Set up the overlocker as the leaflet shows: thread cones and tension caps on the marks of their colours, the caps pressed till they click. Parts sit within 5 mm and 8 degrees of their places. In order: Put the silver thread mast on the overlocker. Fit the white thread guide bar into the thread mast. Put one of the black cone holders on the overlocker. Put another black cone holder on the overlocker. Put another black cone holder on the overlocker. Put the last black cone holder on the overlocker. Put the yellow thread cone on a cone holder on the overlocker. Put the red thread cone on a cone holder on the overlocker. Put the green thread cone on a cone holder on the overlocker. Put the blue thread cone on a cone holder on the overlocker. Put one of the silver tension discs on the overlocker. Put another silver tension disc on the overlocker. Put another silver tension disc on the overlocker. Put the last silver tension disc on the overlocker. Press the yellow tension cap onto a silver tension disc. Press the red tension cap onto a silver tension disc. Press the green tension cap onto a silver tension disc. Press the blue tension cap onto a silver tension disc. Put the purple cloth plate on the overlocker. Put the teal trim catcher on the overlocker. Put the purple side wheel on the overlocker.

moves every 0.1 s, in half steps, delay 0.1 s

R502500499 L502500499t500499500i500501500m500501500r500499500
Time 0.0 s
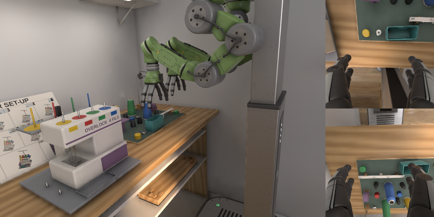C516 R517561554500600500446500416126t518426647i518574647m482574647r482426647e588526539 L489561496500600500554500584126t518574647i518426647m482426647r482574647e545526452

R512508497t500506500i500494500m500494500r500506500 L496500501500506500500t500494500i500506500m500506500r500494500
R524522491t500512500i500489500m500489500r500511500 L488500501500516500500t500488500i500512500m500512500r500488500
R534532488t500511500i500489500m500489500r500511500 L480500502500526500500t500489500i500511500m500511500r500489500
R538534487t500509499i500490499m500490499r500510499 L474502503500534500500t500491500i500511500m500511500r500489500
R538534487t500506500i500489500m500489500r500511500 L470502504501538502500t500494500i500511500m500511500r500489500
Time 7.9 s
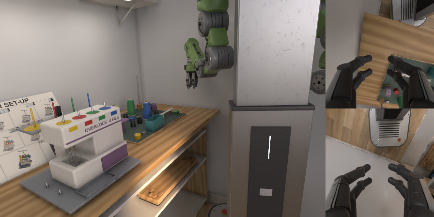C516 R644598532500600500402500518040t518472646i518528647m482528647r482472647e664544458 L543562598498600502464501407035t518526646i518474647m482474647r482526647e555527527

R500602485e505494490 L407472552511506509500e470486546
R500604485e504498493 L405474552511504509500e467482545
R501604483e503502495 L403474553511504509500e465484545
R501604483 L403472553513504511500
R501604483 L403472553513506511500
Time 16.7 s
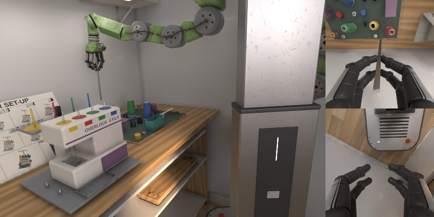C516 R631645527500600500400500498040t518472646i518528647m482528647r482472647e665548468 L397521550486599508446499416001t518507646i518489646m482495645r482505645e475479514

B489502565
B491501556
B492501542
B495501525
hold
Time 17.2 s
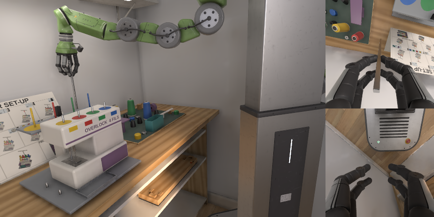C516 R619645527500600500402500478040t518472646i518528647m482528647r482472647e664548475 L385521502485599506464500407001t518507646i518489646m482495645r482505645e469479486

hold
hold
hold
hold
hold
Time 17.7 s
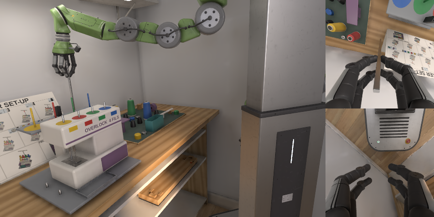C516 R618646527500600500403500478040t518472646i518528647m482528647r482472647e664548475 L385521501484599505465499406001t518507646i518489646m482495645r482505645e469479486

L507484473500502500500
L510468449500506500500t500474484i500540472
L513454423500510500500
L515446408502512499500
L517442399502512499500
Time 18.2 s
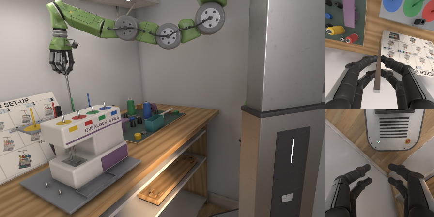C516 R618646527500600500403500478040t518472646i518528647m482528647r482472647e664548475 L386515490485599506460499408001t518507646i518490646m482495645r482505645e469476478

L517440399500512500500
L516442402500512500500
L514442402500512500500
L515442406500512500500
L515450415500510500500
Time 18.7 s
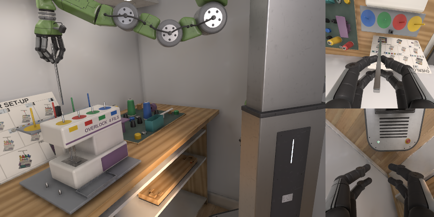C516 R618645527500600500403500478040t518472646i518528647m482528647r482472647e664548475 L389502467485598509451500413001t518507646i518490646m482495645r482505645e470468467

L513468436500508500500
L510488462
L506500484
L501502498
L502502501
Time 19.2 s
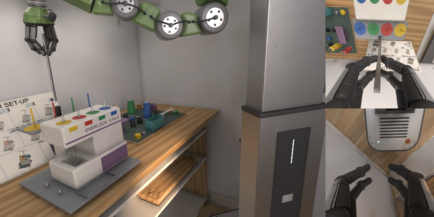C516 R618645526500600500403500478040t518472646i518528647m482528647r482472647e664548475 L391495453486599510446500416001t518507646i518490646m482495645r482505645e471461459

L503500503
L504500501
hold
hold
hold
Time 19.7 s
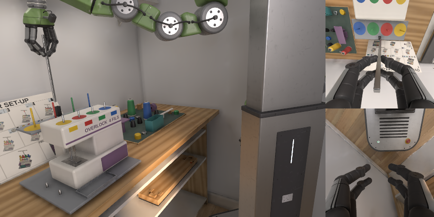C516 R618645527500600500403500478040t518472646i518528647m482528647r482472647e664548475 L391496453486599509446500416001t518507646i518490646m482495645r482505645e471461459

hold
hold
L505498503
hold
hold
hold
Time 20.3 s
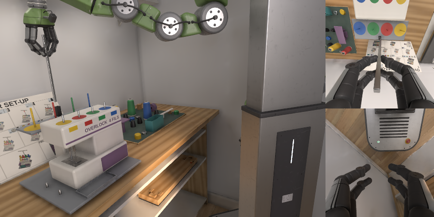C516 R618645527500600500403500478040t518472646i518528647m482528647r482472647e664548475 L391496453486599509446500416001t518507646i518490646m482495645r482505645e471461459

L503504503504502499500
L503508503
L502508501504502499500
L502504501
L504502501
L504504501e496514499
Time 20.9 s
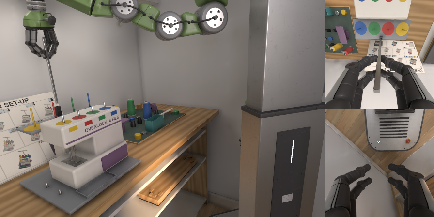C516 R618645527500600500403500478040t518472646i518528647m482528647r482472647e664548475 L390498454487598512445503417001t518507646i518490646m482495645r482505645e471462459

hold
hold
hold
L504506499
L503516497
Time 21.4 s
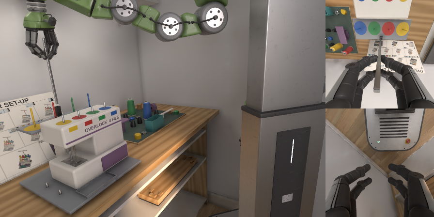C516 R618645527500600500403500478040t518472646i518528647m482528647r482472647e664548475 L390499454487598512445503416001t518507646i518490646m482495645r482505645e470464459

L503520497
L504514499
L504506499
hold
L504498501
